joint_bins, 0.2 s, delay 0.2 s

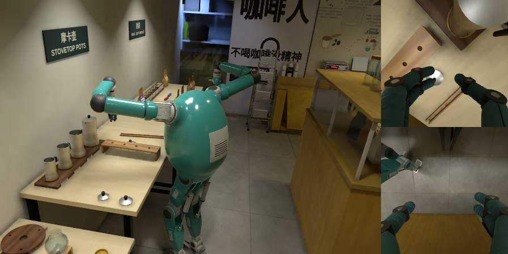R joints 95 137 -75 125 115 -97 65, 196 -491 1107, -1 -1 -100, 58 -82 0, 100, tips 0 -60 145, 12 58 146, -12 58 147. L joints 85 73 -61 103 -80 99 34, 445 278 1044, -3 2 -100, 96 -27 -3, 33, tips 0 26 145, 12 -25 147, -12 -25 147. Torso joints 483. Base. Camera -1048 1248 1734, 60 -70 -39, -75 -66 5

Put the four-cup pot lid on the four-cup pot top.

128 128 128 128 128 128 128 204 128 128 128 128 128 128 128 128 128 118 119 122 147 114 116 150 67 128 128 128 128 128 128 128 128 128 128 128 128 128
